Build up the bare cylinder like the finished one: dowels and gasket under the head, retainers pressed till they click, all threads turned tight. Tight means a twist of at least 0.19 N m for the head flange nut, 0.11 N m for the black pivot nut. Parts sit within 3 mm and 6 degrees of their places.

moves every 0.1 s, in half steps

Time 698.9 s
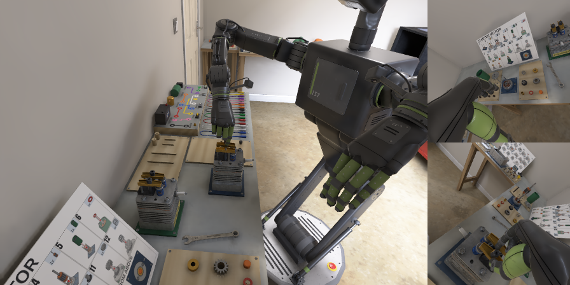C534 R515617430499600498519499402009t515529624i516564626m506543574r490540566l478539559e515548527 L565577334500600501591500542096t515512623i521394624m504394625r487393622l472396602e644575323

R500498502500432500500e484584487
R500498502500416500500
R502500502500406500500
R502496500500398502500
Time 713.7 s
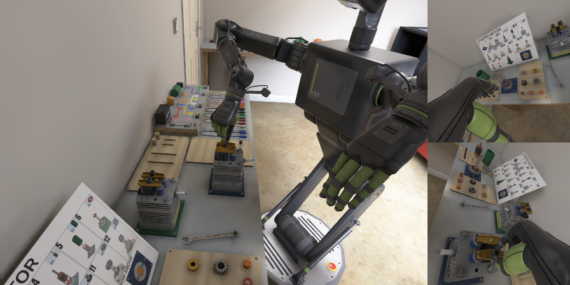C534 R515617430499600499439498421001t514536624i516560626m506544564r490541557l478541551e515548525 L565577335500600501591500542096t515512623i521394624m504394625r487393622l472396602e644575323

R504498500500596502500e477500417
R504498500500602502500
R502498500500604502500e486496384
R502498500500604500500
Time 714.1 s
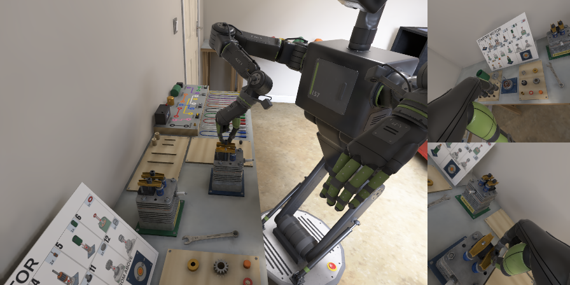C534 R515617430498600498401498484002t514536624i516559626m506545562r490542556l478542551e511548506 L565577335500600501591500542096t515512623i521394624m504394625r487393622l472396602e644575323

R502496500502600500500e501508394
R502496500502586500500e509488412
R502496500502560500500e514472436
R502496502502530500500
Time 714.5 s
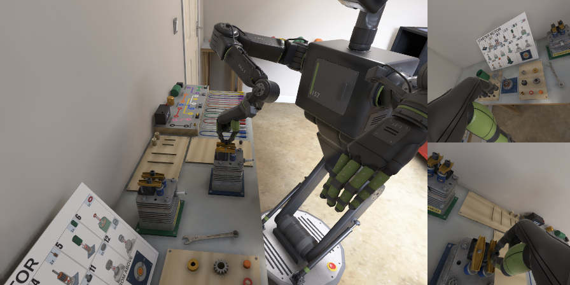C534 R515617430498600500407498537002t513536624i516559626m506545562r490542556l478542551e512546488 L565577334500600501591500542096t515512623i521394624m504394625r487393622l472396602e644575323

Rt506515495
R502496502500502500500
hold
hold
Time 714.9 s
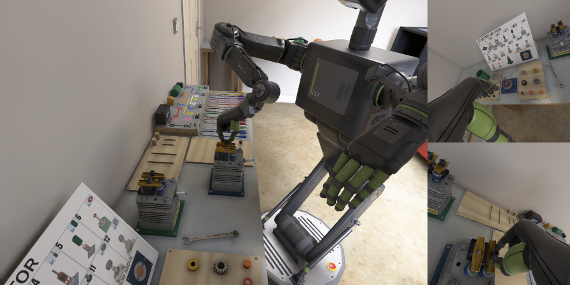C534 R515617430497600500408498538002t515536624i516559626m506545562r490542556l478542551e512545487 L565577335500600501591500542096t515512623i521394624m504394625r487393622l472396602e644575323

R502498500500494500500t502508497i501491497
R502498500502484500500t500501500i500499500
R502496502502464498500t500498500i500502500
R500498502500444498500t500496500i500504500e497486546
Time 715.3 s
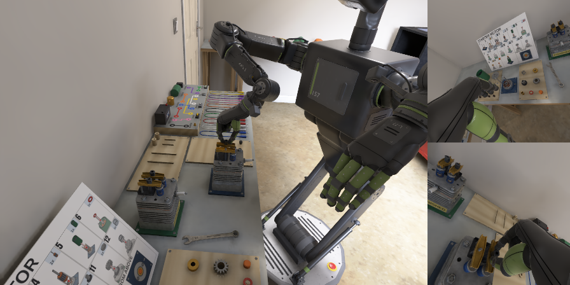C534 R516617430498600500402498520004t515534625i515562626m506545562r490542556l478542551e512545490 L565577334500600501591500542096t515512623i521394624m504394625r487393622l472396602e644575323

R500498504500422498500t500494500i499504499m500500502r500499502l500499501
R502498506500404500500i499503499m500499505r500499504l500498504e501492594
R500498506500398500500i500501500m500497506l500499503
R500498506500398500500t501500500i500499500m500500505r500499506l501499505e511504610
